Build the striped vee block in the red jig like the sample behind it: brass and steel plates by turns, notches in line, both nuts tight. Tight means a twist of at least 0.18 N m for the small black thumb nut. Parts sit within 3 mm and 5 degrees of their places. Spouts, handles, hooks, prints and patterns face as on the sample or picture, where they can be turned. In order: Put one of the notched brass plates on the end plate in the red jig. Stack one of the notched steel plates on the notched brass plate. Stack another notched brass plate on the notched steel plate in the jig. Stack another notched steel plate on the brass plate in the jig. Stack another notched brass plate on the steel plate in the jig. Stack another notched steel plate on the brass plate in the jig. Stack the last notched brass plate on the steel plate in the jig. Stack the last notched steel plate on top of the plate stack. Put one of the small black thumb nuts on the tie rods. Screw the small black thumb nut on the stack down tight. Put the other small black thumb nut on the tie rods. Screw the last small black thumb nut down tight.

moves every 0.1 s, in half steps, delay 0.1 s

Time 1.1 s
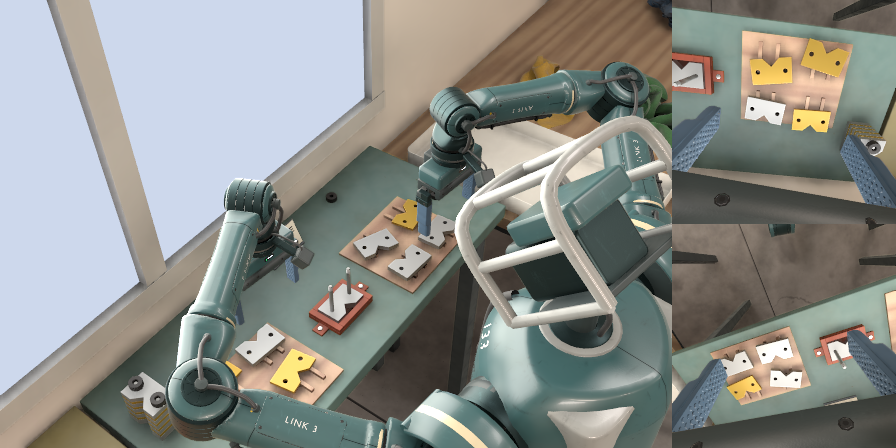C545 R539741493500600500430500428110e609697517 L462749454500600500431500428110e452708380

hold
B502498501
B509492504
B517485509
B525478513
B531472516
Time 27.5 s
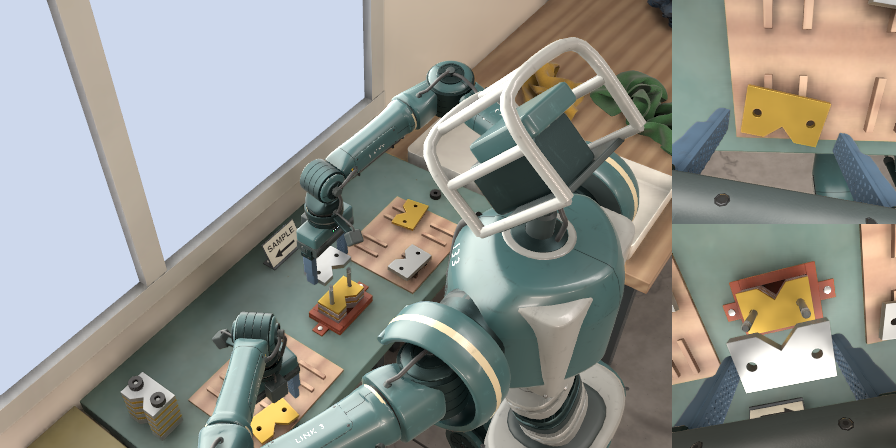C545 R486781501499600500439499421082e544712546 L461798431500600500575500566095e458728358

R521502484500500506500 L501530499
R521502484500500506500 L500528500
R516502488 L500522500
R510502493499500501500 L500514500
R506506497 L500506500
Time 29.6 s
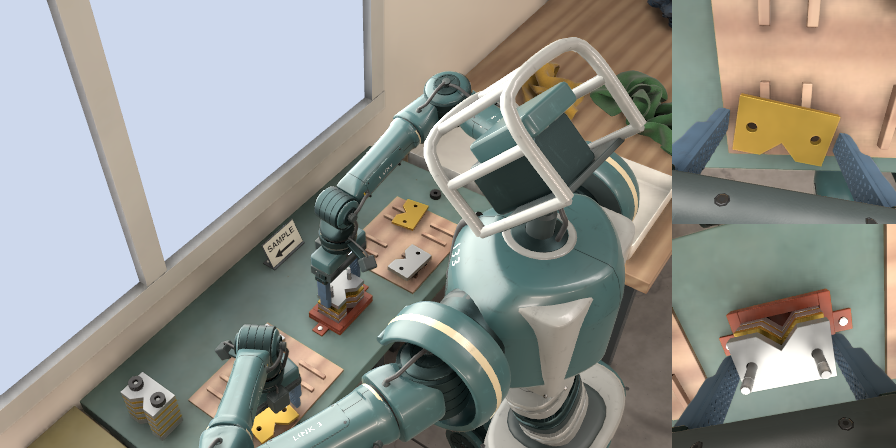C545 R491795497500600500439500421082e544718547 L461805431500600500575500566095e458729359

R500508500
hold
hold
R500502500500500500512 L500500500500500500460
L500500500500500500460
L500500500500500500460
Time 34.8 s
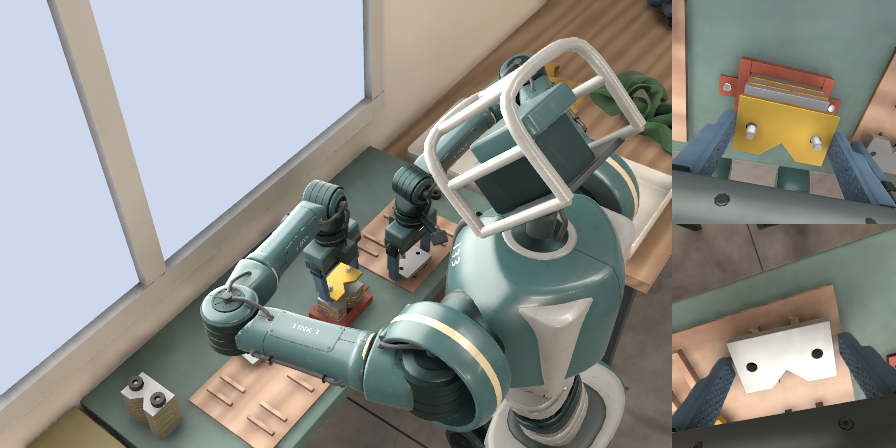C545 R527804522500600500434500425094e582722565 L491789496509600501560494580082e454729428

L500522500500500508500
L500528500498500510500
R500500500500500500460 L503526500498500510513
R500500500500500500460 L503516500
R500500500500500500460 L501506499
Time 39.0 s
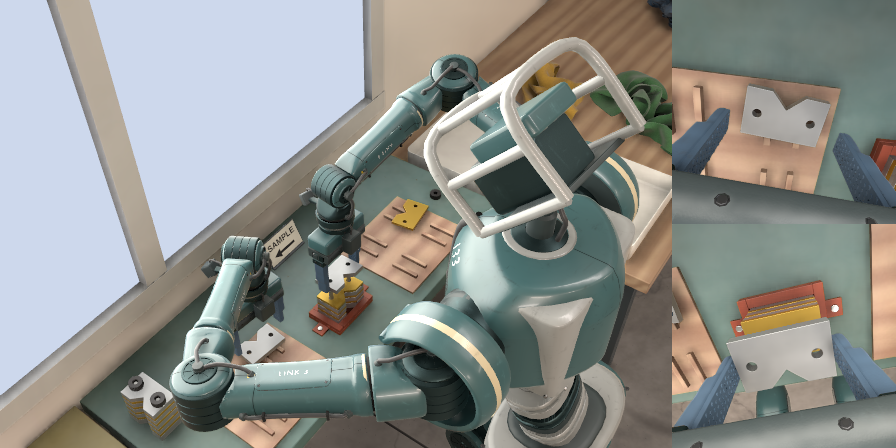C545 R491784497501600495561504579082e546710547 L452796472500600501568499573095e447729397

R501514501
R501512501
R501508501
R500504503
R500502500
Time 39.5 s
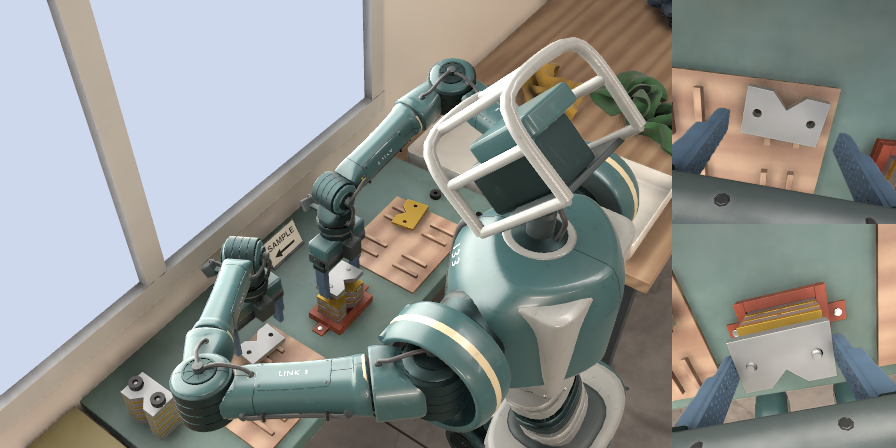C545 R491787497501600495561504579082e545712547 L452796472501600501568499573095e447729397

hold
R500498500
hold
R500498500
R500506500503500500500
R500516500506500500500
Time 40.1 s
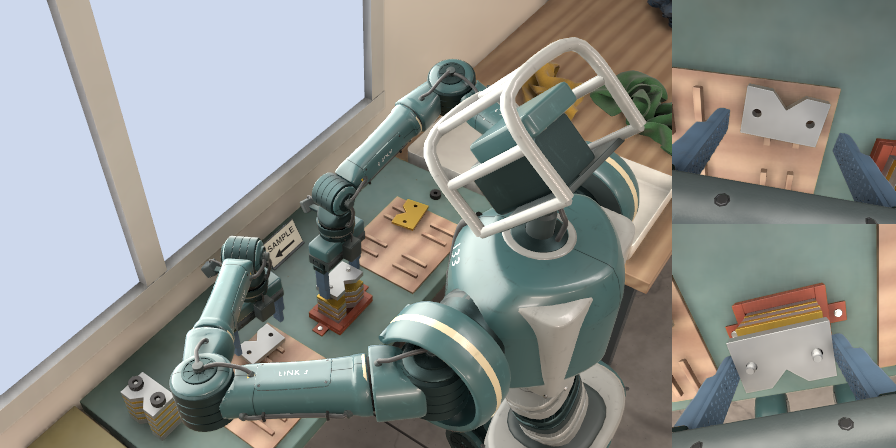C545 R491788497501600495561503579082e545712547 L452796472501600501568499573095e447729397

R501520499507500499500
R501520499506500500512
R500512497504500502500
hold
hold
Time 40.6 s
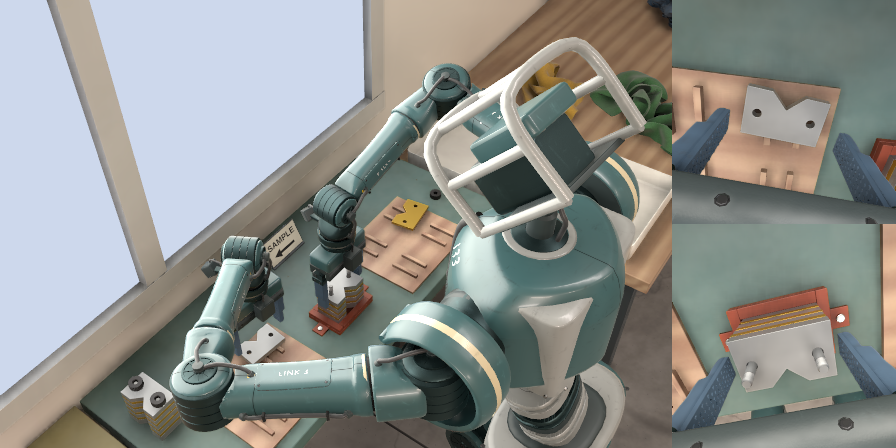C545 R491792497501600500561500579094e543713545 L452796472500600501568499573095e447729397

R501498501
R501484501
R500468500
R501452501
R505444509500498500500
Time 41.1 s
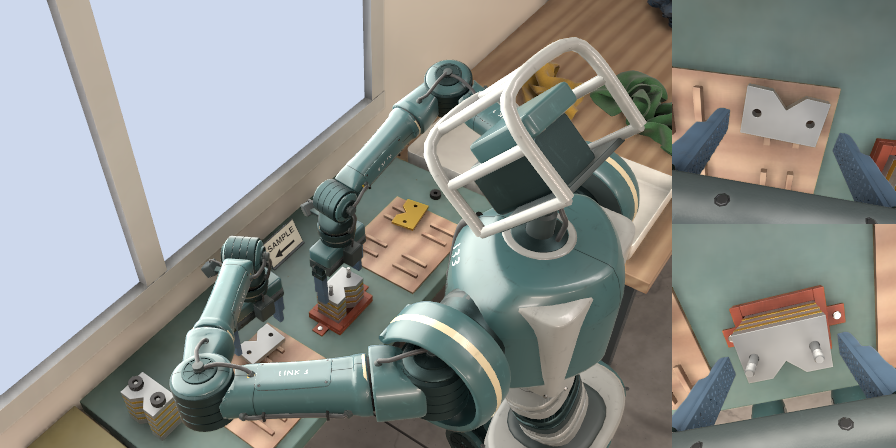C545 R491788497501600500561500579094e543711545 L452796472501600501568499573095e447729397

R518460529
R533482551500496500500
R544496573e561494542
R551500584500494500500e575494545
R555500588500494500500
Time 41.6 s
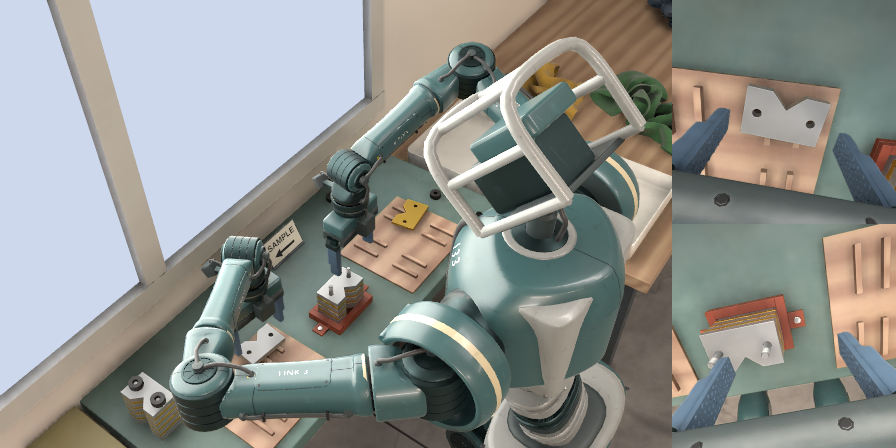C545 R499781509500600500559500581094e554707552 L452796472501600501568499573095e447729397

R556504589500494500500
R554510591500494500500
R554520591501494499500
R555528588
R553534589500496500500e578518516
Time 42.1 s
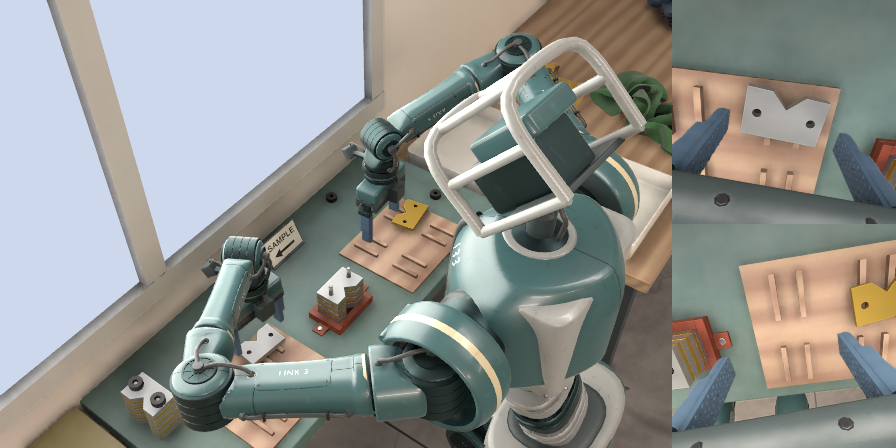C545 R514784533500600500554500584094e577709563 L452796472501600501568499573095e447729397

R554536591500494500500
R552534588500494500500
R548534575501496499500
R538534563501496499500
R523524538500496500500
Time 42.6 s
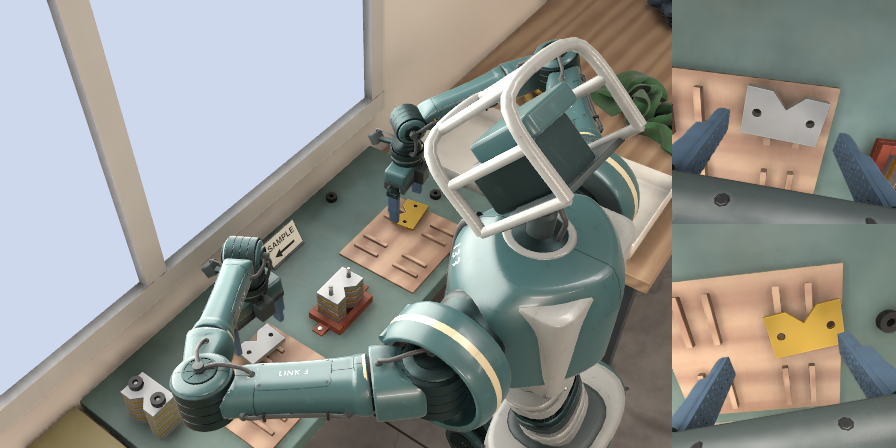C545 R528793555500600500550500587094e597715565 L453796472500600501568499573095e447729397

R510516518
hold
hold
hold
hold
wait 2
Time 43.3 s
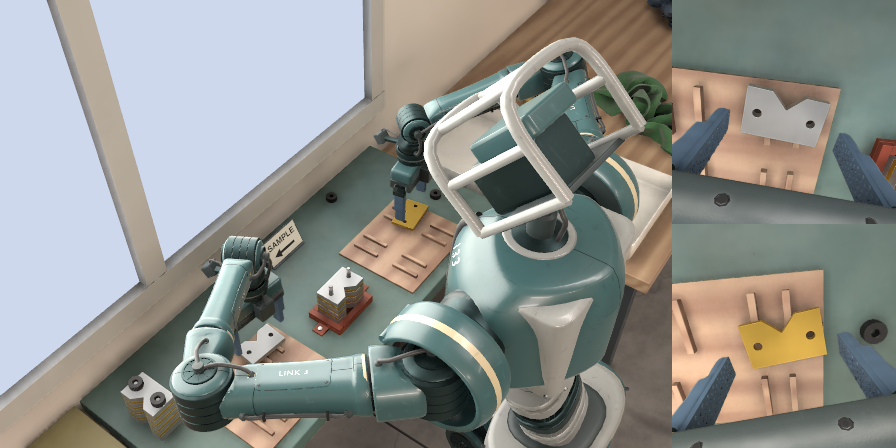C545 R530796559500600500549500587094e600717565 L452796472500600501568499573095e447729397

hold
R499504499
R500510500
R500520500
R500526500
R500530500
R501528501
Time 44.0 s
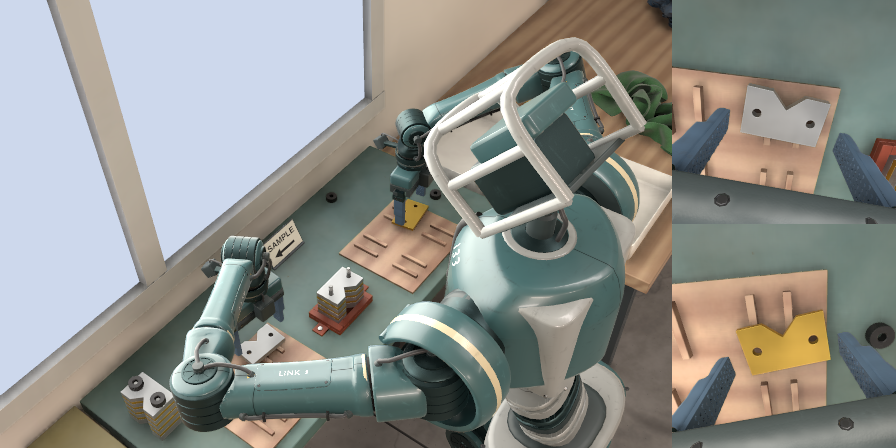C545 R530800558500600500549500587094e599718566 L452796472500600501568499573095e447729397

R500522500e493500501
R500514500500498500460
R500506500501498501460
R500502500500500500460
R500500500500500500490
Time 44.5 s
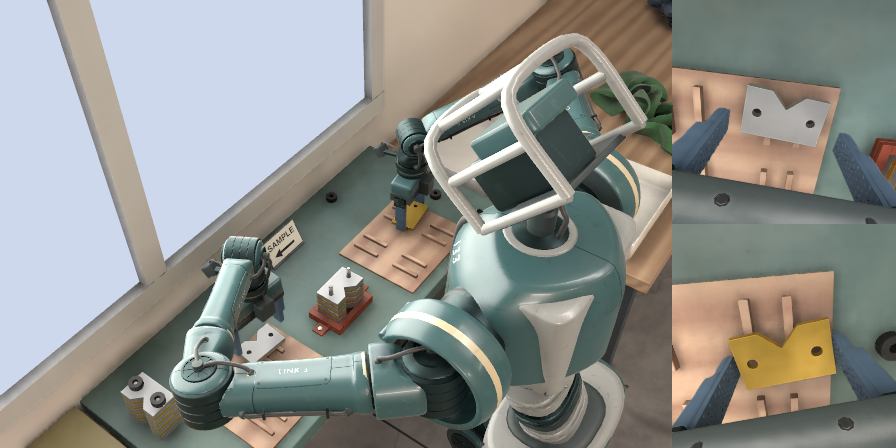C545 R530805558500600500548500588082e598719566 L453796472501600501568499573095e447729397

R499496499500498500490
R492484491500486500490
R481464479500468500500
R465438458500438500500
R455418441500414500500
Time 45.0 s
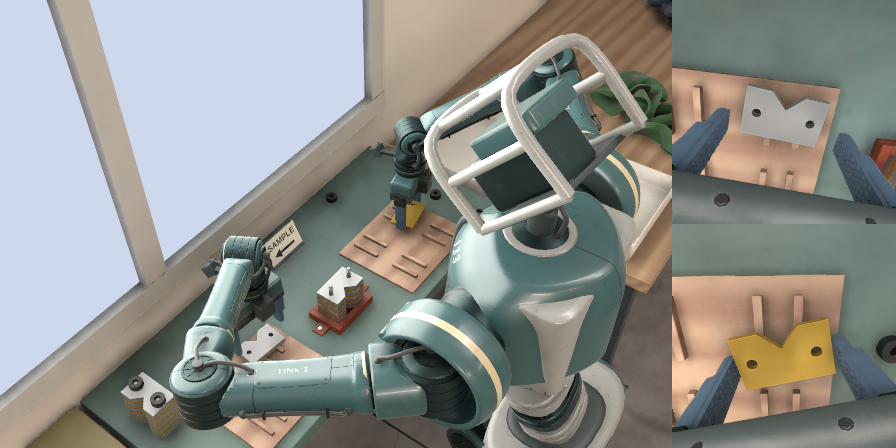C545 R528801556500600500538500592082e596718566 L453796472501600500568499573095e447729398

R449412431500400500500e451460493
R446420428500396500500e442462490
R446446428500394500500e434470486
R446472428500392500500
R444490429500392500500
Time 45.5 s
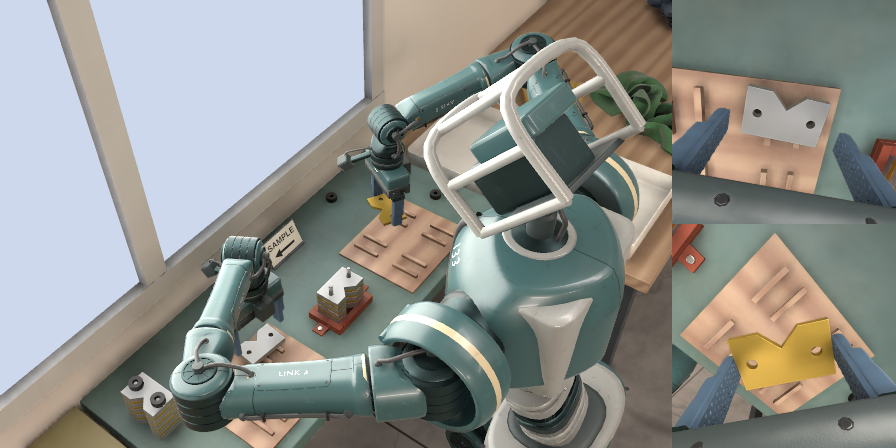C545 R514782539500600500452500588082e583709564 L452796472500600501568499573095e447729397

R444496429500392500500
R444500429499392501500
R446500428499392501500e424502469
R446500428500394500500
R444498429500394500500
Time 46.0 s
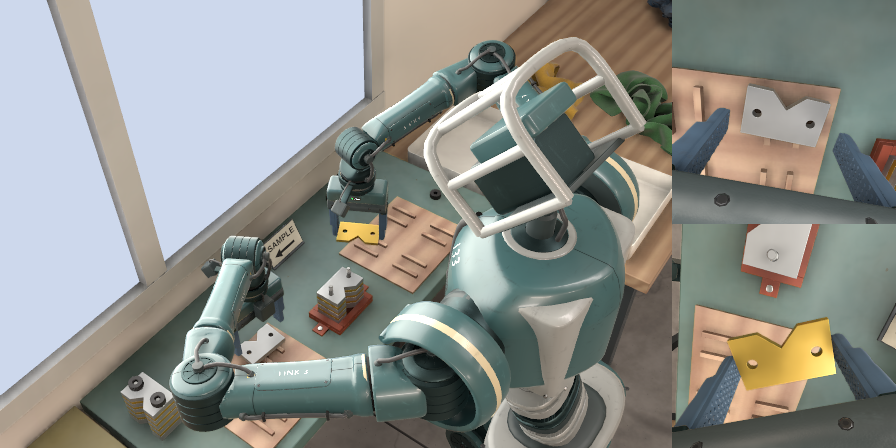C545 R500781520500600500400500506082e562710557 L452796472500600500568499573095e447729397

R447500432500396500500
R451500436499404501500
R463500453499426501500
R478500469500452500500
R489500485500478500500
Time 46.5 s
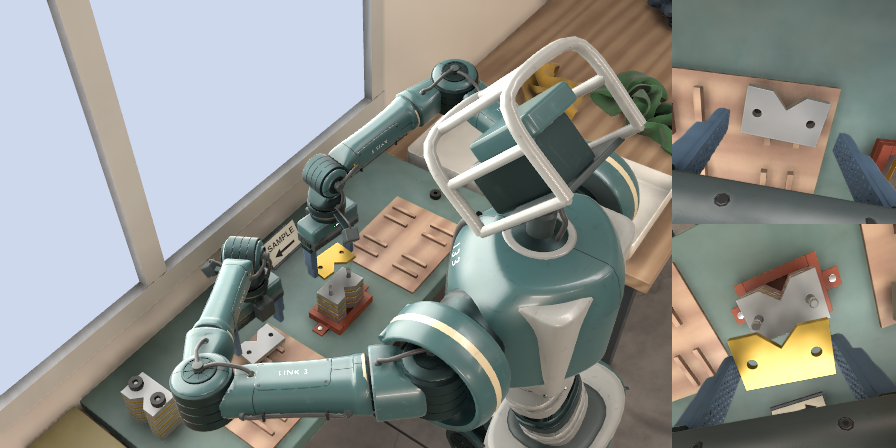C545 R486781503501600500431500427082e545713547 L452796471501600501568499573095e447729397

hold
R500498500
R500498500500500500500
hold
hold
R506500497500500503500 L500504500
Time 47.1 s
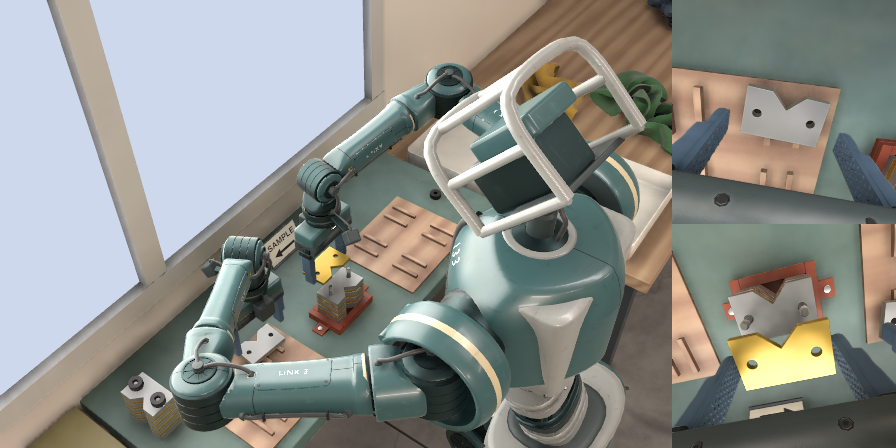C545 R485781501501600500439500421082e543713546 L452796472501600501568499573095e447729397

R512502492500500506500 L500510500
R522504486500500508500 L500518500
R527504482499498511500e515492511 L500526500
R524504484500498508500e514492509 L500530500
R515506489500500506500e508498506 L501528499
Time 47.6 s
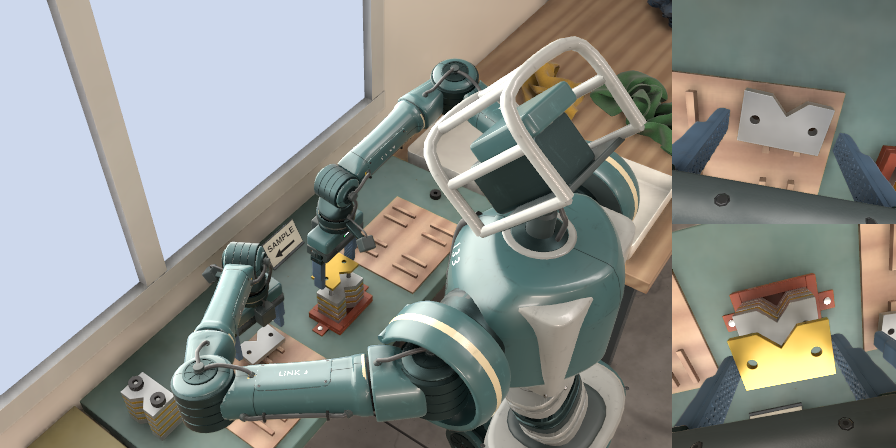C545 R490782498494600499440496420082e546712548 L452801472500600500568499573095e447731398

R509510495e503506503 L500522500
R503512497e503504503 L500514500
R501514499
R503512500
R503514500
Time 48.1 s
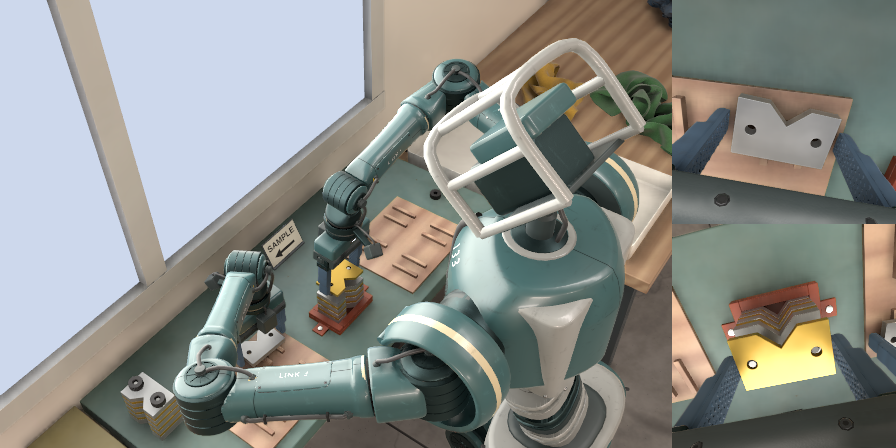C545 R491785497492600499440495420082e547713549 L453805471501600500568499573095e448733398

R503514500
R501510499
R501506499
R501504499
hold
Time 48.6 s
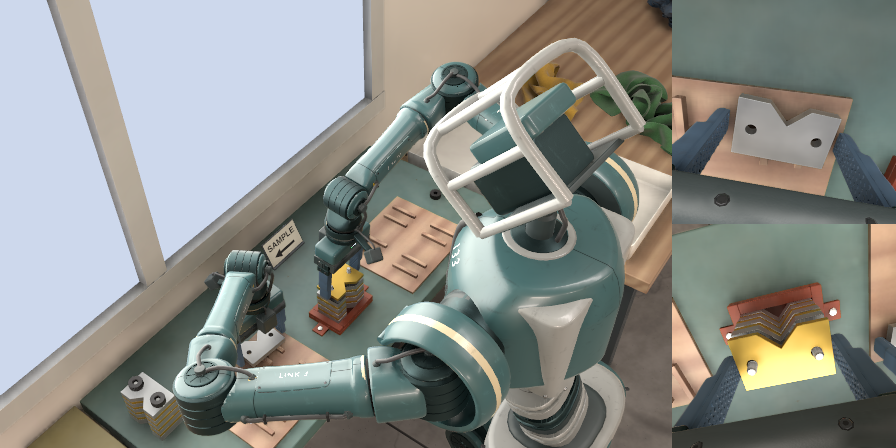C545 R491788497492600499440495420082e547715549 L453805471501600501568499573095e448733398

hold
hold
R500502500499500496500
R500506500500500492500 L500500500
R500508500501500489500
R499508499502500490513 L500500500500502500460
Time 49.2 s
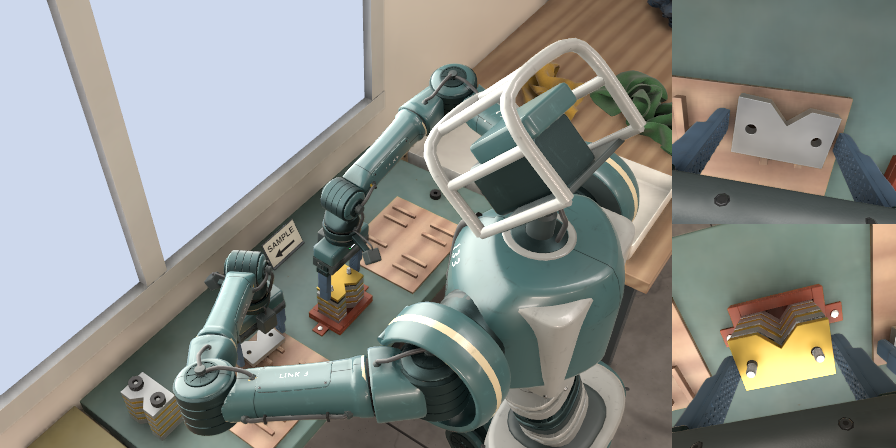C545 R491789497495600499440496420082e546715548 L453805471500600501568499573095e448733398

L500500500500502500460
L500500500500500500460
L500500500500500500460
R500498500 L500498500500502500490
R500486500 L503484503500510500490
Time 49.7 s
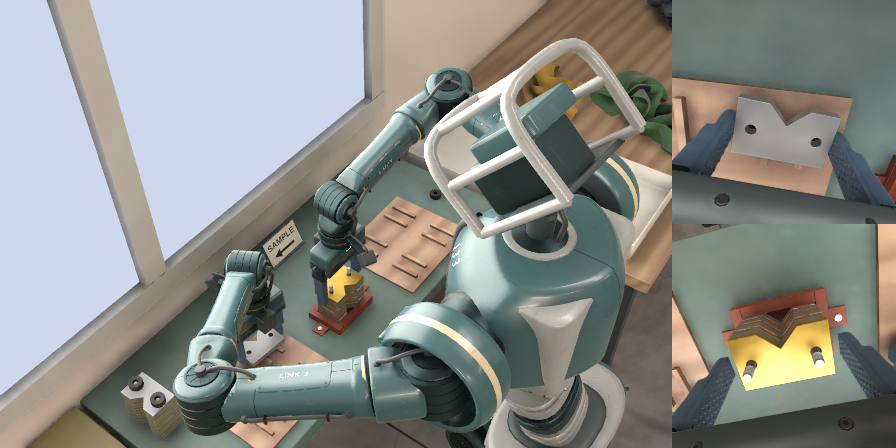C545 R491790497500600500440500420095e544716546 L453805471501600501569499572082e448733398

R501470501 L509466508500522500490
R505456509 L518436517501544501500
R512454516 L523414523501562501500
R526470538 L528408526500572500500
R541490560501498499460 L531418526499576501500e498458528
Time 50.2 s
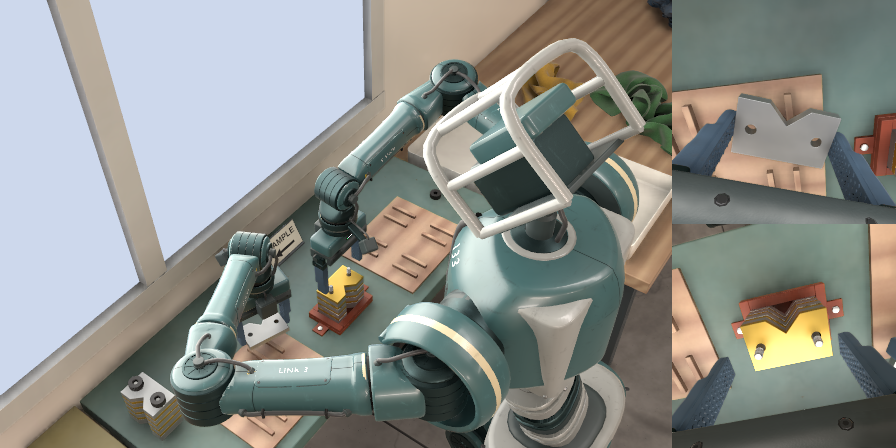C545 R492782498499600500440500420095e547712548 L456793474500600501587499548082e447728400

R551498578500498497460 L530442527499578501500e503468530
R556500584499498499460 L530468527500578500500e503482527
R558502585500498500460 L528488526500578500500e504492531
R558500585500498500461 L528496526500578500500
R558500585 L527498527500576500500
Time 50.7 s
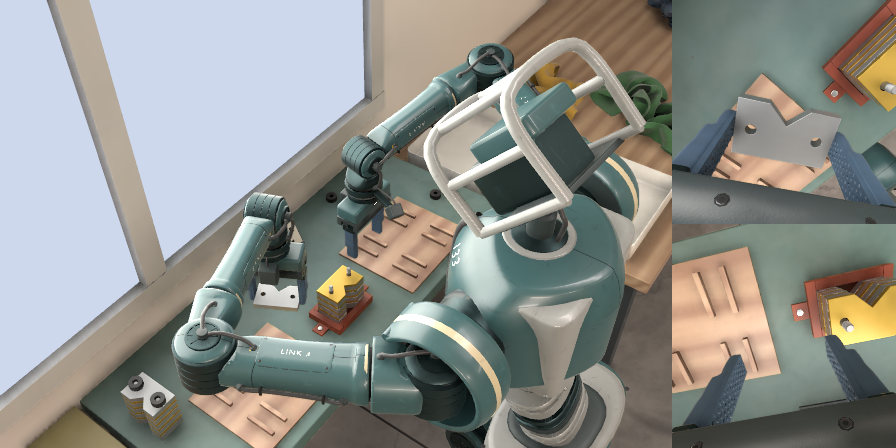C545 R505781518500600500441500419068e566712559 L463781481500600501598500479082e448722408

R559506587 L528498526500576500500
R556514587501498499500e584508516 L528496526500578500500
R558522585e582510510 L530498527500578500500
R558528585e580514506 L528498526500578500500
R556530587500498500500 L528498526500576500500
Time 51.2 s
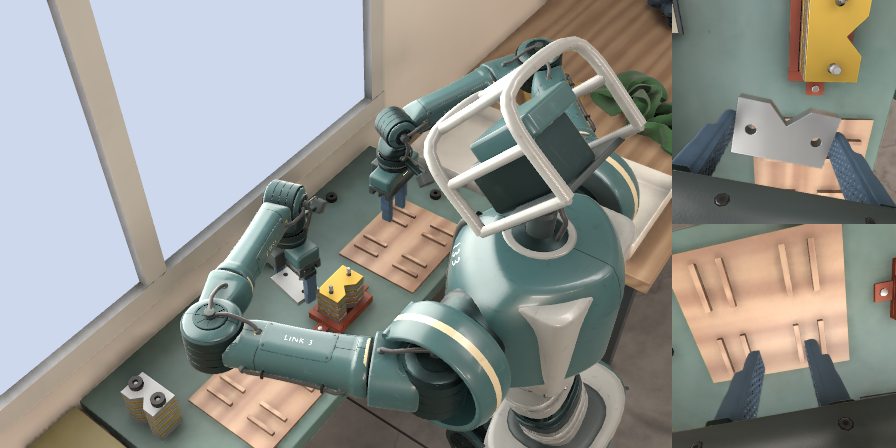C545 R521783541500600500442500418038e590714565 L471780489500600501560500420082e449722416

R556530587 L528498526500576500500
R558532585 L528498526500578500500
R558532585 L528498526500578500500
R556532584501498499500 L528500526500578500500
R551530575 L528502526500576500500
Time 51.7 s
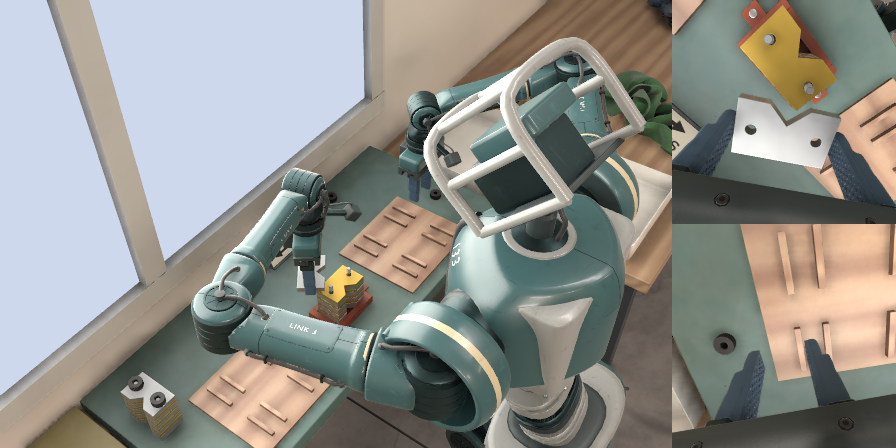C545 R536792564500600499443500418038e609719564 L479781496501600501492501400082e452722425

R541528560 L526500523500568500500
R525520537 L520500517500552500500
R509512516500498500500 L512500511500534500500
R501506504 L504498504500516500500
R500502500 L501498501
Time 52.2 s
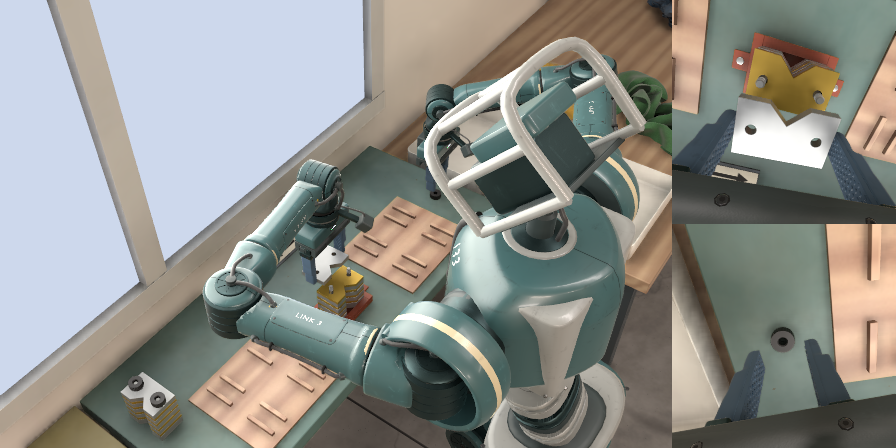C545 R545798577501600499444500417038e615722563 L485781501501600500442501419082e455723432

hold
hold
R500504500 L503498497
R500510500e494494500 L507498493501502501500
R500518500 L513500488504502502500
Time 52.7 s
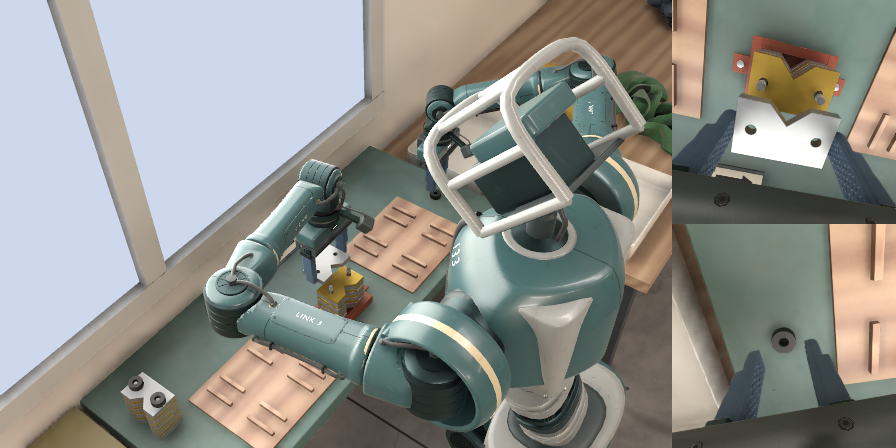C545 R545799577501600499444500417038e615722563 L485781501501600501440501420082e455723432

R500524500 L519502485506500500500
R500530500 L521502484506500500500
R500530500 L522502486
R500522500 L516502488503500500500
R500512500 L509504492
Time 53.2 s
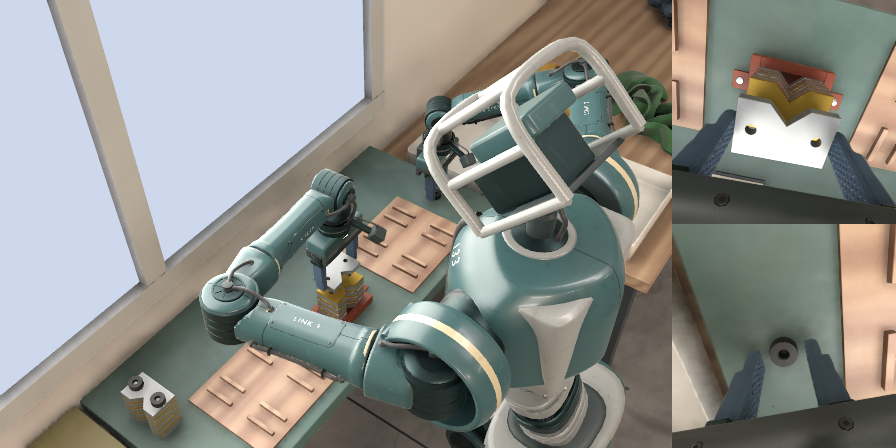C545 R545806577501600499444500417038e613723564 L490782497500600504439504421082e454724429

R500506500 L504506496501500501500
L501508499
L501510499
L500512500
L499512499
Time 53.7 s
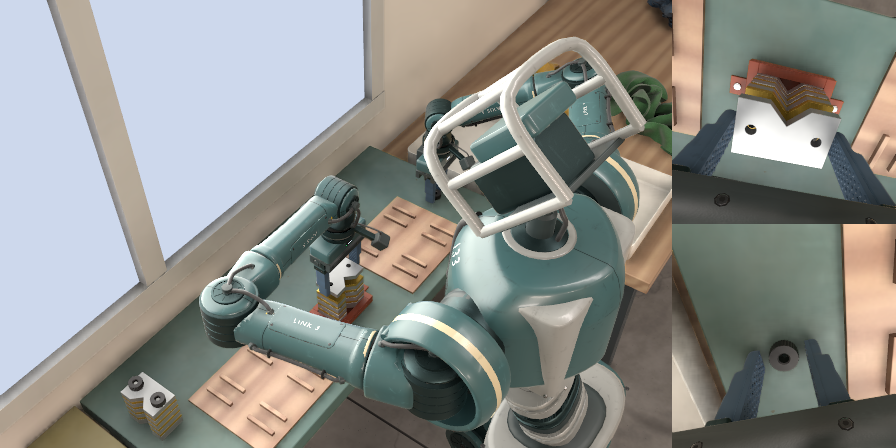C545 R545807577501600499444500417038e613723564 L491785496499600505439504421082e453725429

L499510499
L500508497
L500506497
hold
hold
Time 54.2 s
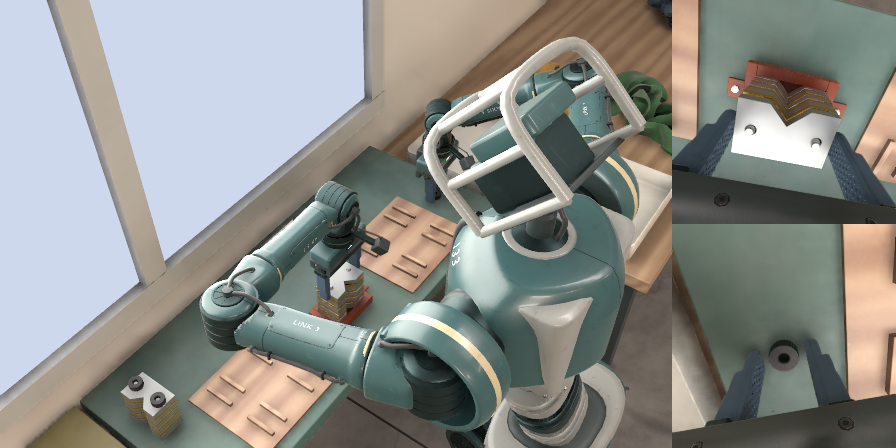C545 R545807577501600499444500417038e613723564 L491788496500600506439504421082e454727429

hold
L500502500493500498500
R501500499501500501480 L499506501489500499512
L499504501492500500500
R500500500 L500502500
hold
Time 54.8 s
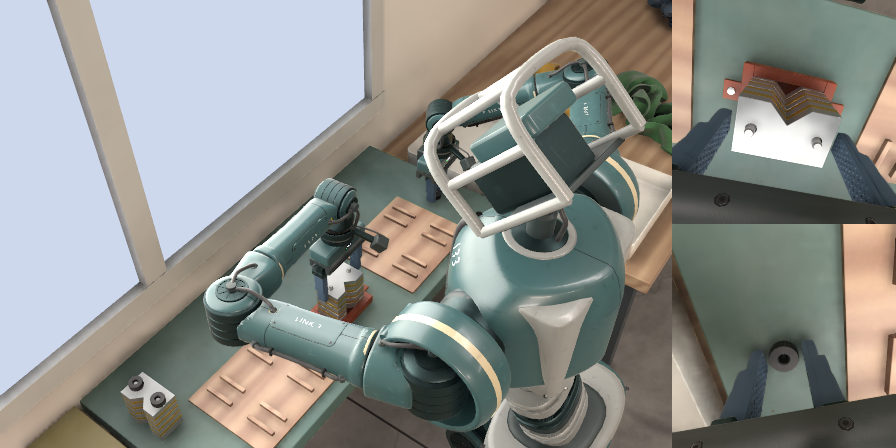C545 R545807577500600500444500417028e613723564 L491789496500600500439500421094e455727431

hold
hold
R499496499500500500493 L500498500
R493484490500496500504 L500484500
R484466476500492500500 L499466499
R468440456500484500500e497494503 L492440488e494462487
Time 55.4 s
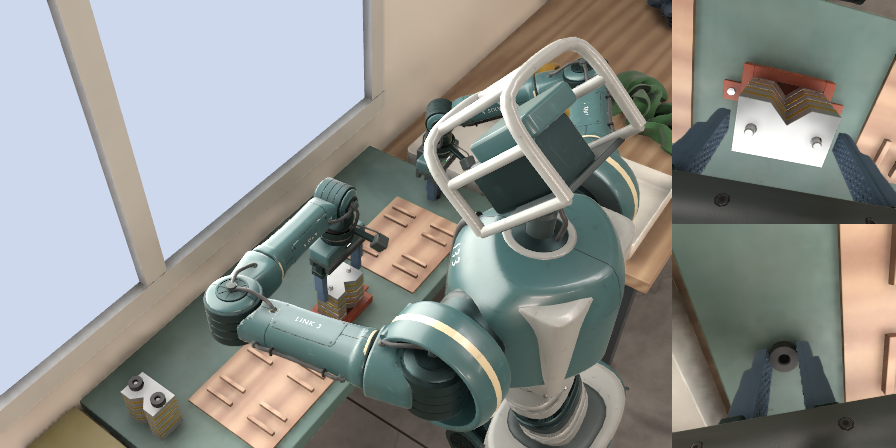C545 R545806576500600500445500416024e613723564 L491788496500600500439500421094e455726431

R455420435499476499500e476474503 L483422475
R449410425499472499500 L466420453
R445412420500472500500 L450434432500500500516
R446434419500472500500 L441458422
R445458420500470500500 L438482419
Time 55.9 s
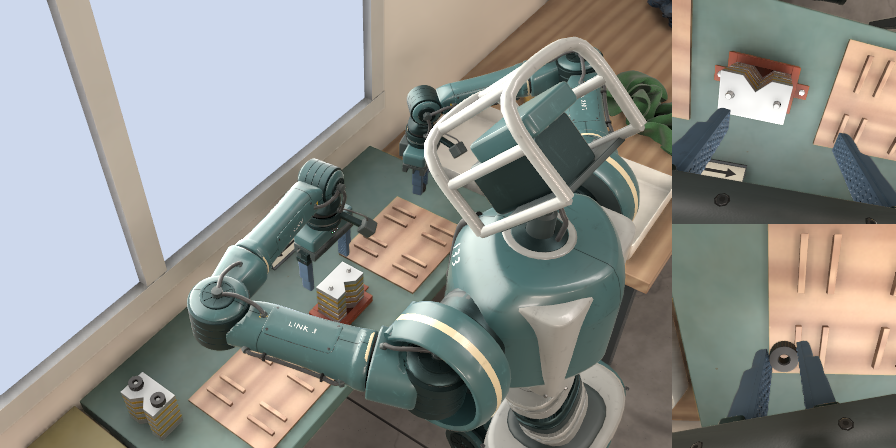C545 R533786560500600500464500407024e607717565 L484770487500600501439501421097e450717420

R445480420499470499500 L438496419
R445494420499472499500e424482499 L437500417
R446500422500472500500 L437502417497500500500
R446500422499472501500 L438502419
R445500420499472501500 L441500422e512500406
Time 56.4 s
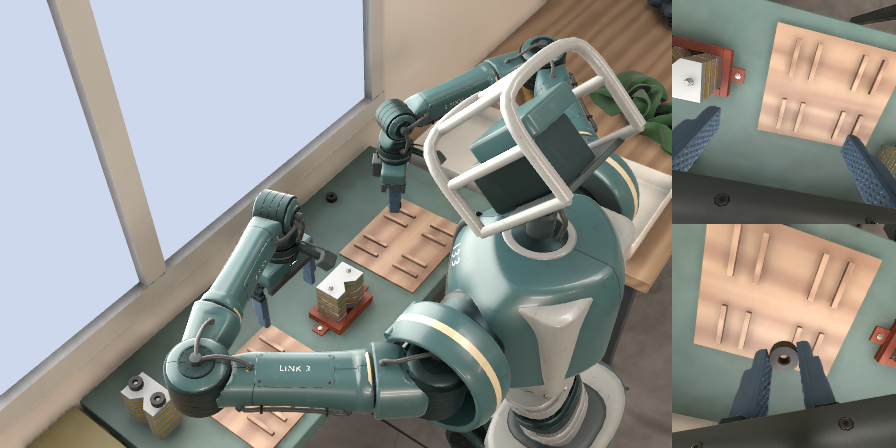C545 R519780539501600500490500401024e587712565 L467767465500600500439500421110e447718393

R445500420500470500500 L443500427
R445500420500470500500 L458500447
R446500422499472501500 L474500465
R445500423499472501500e420496464 L488500484
R445500423499472501500e419496457
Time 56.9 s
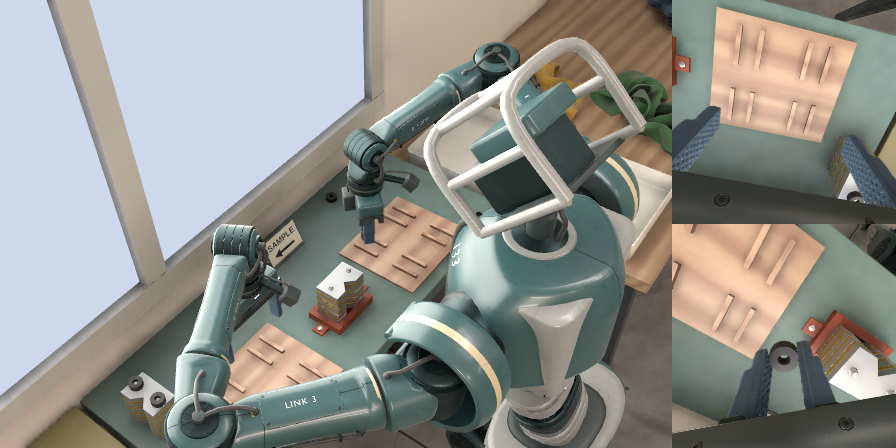C545 R504780518501600500517500401024e565712559 L455767449500600500439500421110e451718374

R446500422501470501500e425498455
R446500422501470501500e425504449
R448500423500472500500e431504447
R450500429499476501500
R463500447499482501500 L500500500
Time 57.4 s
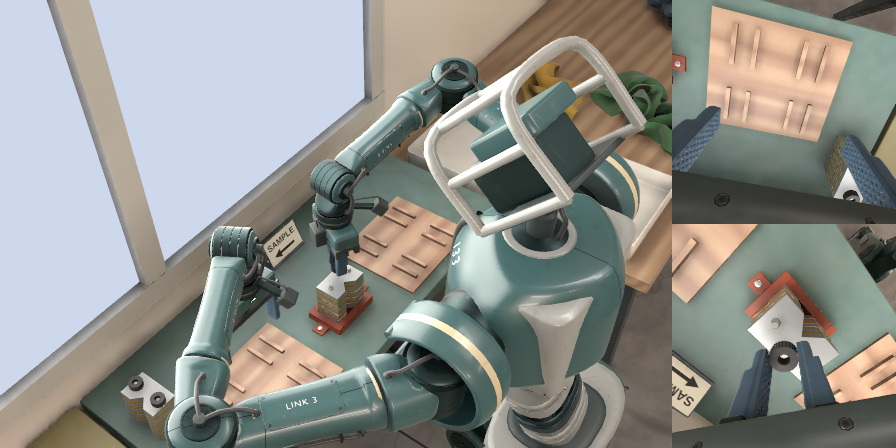C545 R489780497501600501543500410024e544712546 L454767448500600500439500421110e451718374

R478498466499488501500
R489500485500494500500
hold
R500500500
hold
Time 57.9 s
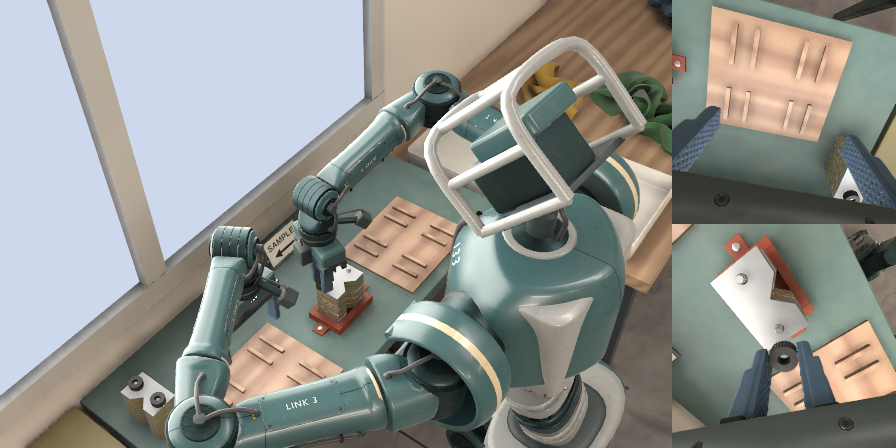C545 R483780489501600500551500414024e537713539 L454767448500600500439500421110e451718374

hold
hold
R501500501
hold
R500500503
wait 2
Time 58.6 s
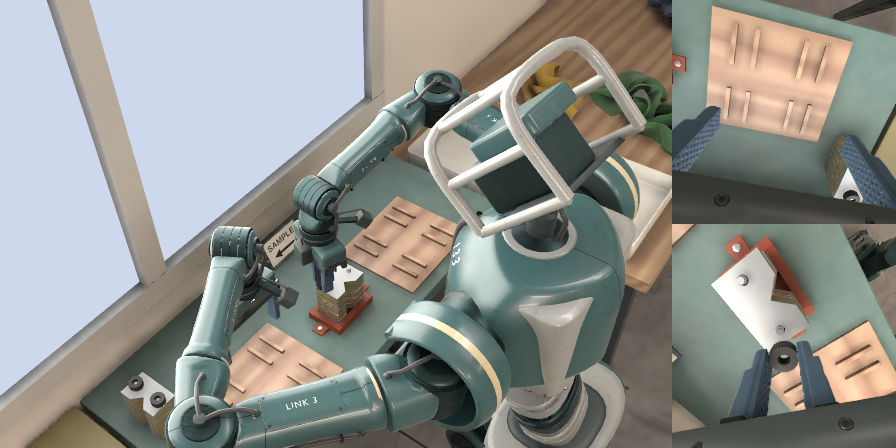C545 R484780489500600500551500414024e537713539 L454767448500600500439500421110e451718374

hold
R504502502500496500500
R510504505500494500500
R516506509500492500500
R518508511500490500500
R514510506500492500500
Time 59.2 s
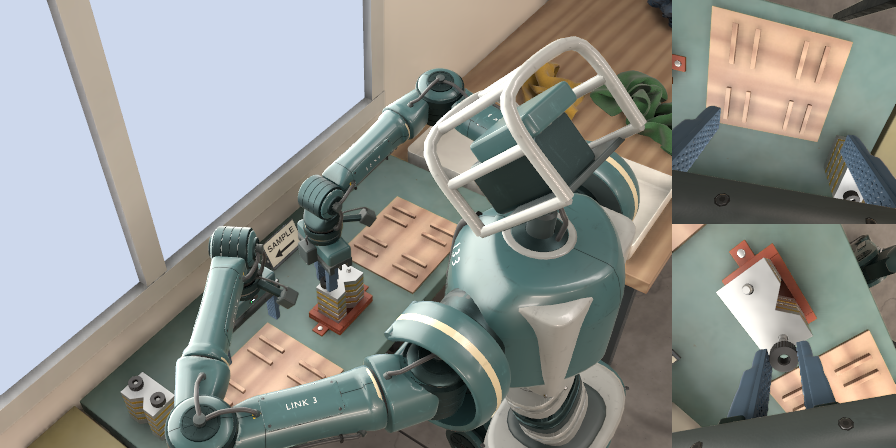C545 R486781491500600500555500417024e539713541 L454767448500600500439500421110e451718374

R505510503500496500500
R501510501
R501508501
R500508500
R500506500500508500500
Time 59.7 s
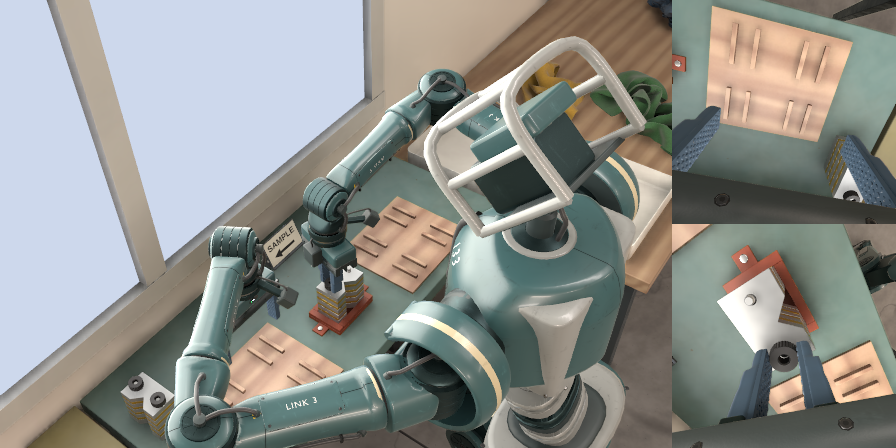C545 R487783492500600500558500418024e540714543 L454767448500600500439500421110e451718374

R499502499500546500504
R499502499500588500500
R499502499500608500500e501488499
R499502499500612500500
R500502500500614500500
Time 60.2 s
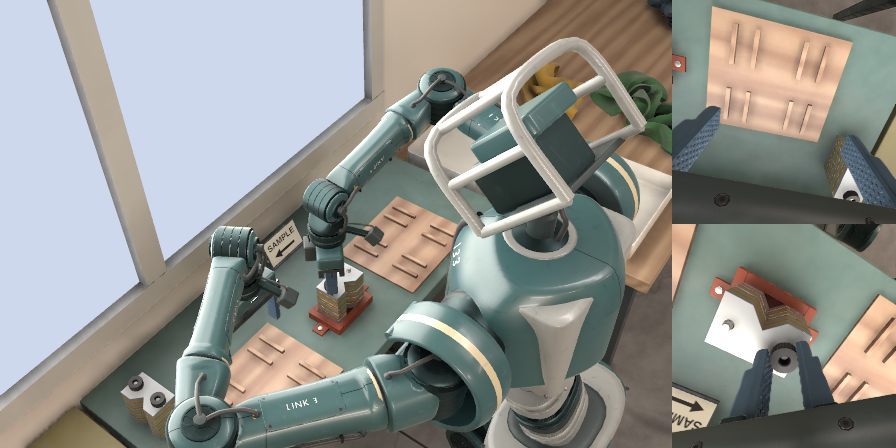C545 R487784491501600500498500400023e540713542 L454767448500600500439500421110e451719374

R500500500500614500500
R499500501500614500500
R499500501500614500500
R499500501501614501500
R500500503501614499500e497484494
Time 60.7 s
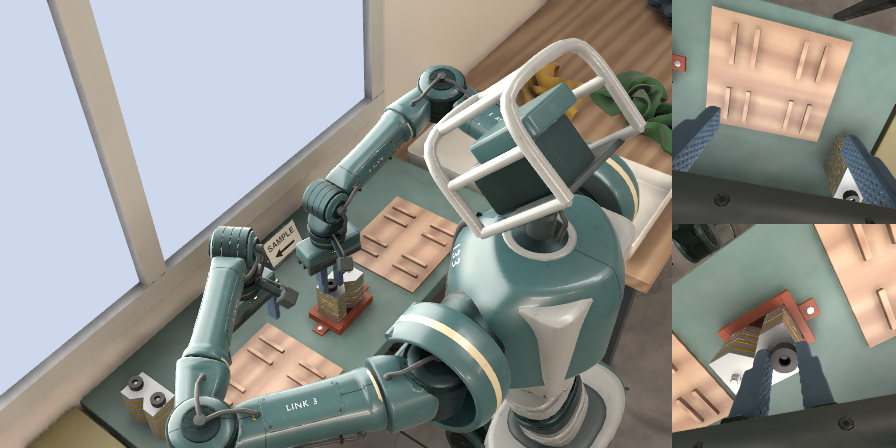C545 R487784491500600500413500451023e540712542 L454767448500600500439500421110e451719374

R500500503500614500500
R500500503500614500500
R503500503501614499500
R503500503501614499500
R503500503501612499500e499480493
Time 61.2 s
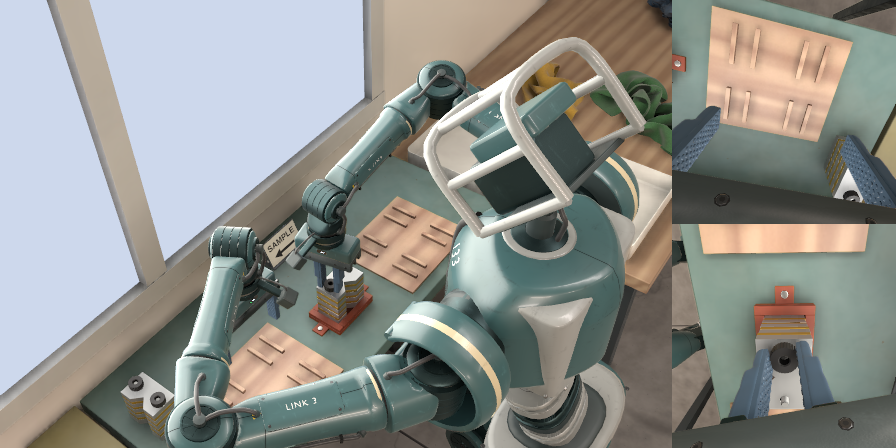C545 R487784491500600500414500551023e539708541 L454767448500600500439500421110e451719374

R503500503501612499500
R504500502501614499500
R504500502501614499500
R504500502499614499500
R504500502499614499500e500480492
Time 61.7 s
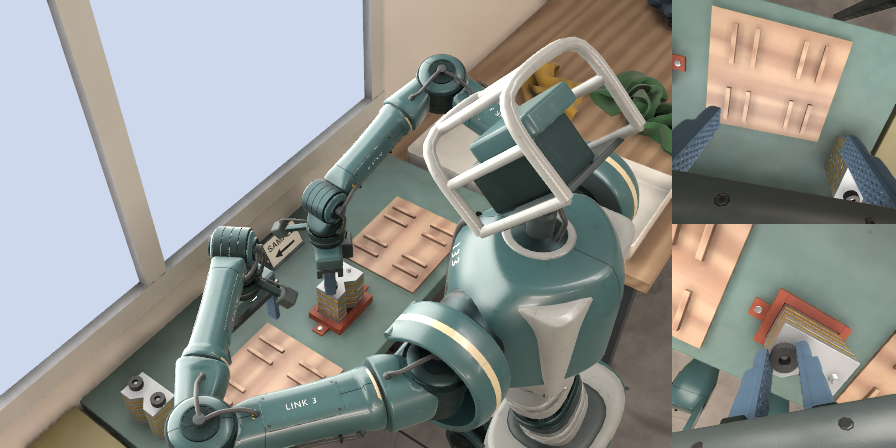C545 R487784491500600500501500600023e539704539 L454767448500600500439500421110e451719374

R504500499500614497500
R504500499500612497500
R504500499500612500500
R504500499500614500500
R503500497499614499500
